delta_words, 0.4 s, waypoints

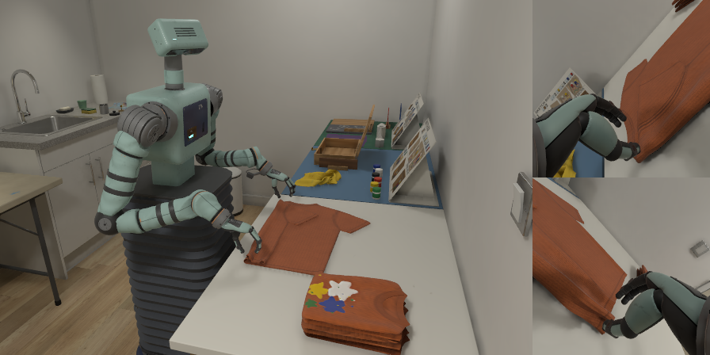R -69 643 1081, 24 97 -7, 93 -25 -28, 38, tips 13 14 104, 18 64 105, 3 65 105. L 58 643 1500, 23 97 -7, -93 24 28, 38, tips 13 -14 104, 18 -65 105, 4 -64 105. Base. Camera 690, -1 35 94, 100 3 0

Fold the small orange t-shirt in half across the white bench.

R right 11 up 55 near 4 tipaway 1 tipleft 4 close 1t500500500i500500500m500500500 L right 11 up 55 near 2 tipaway 1 tipleft 4 close 1t500500500i500500499m500500500 B500500500
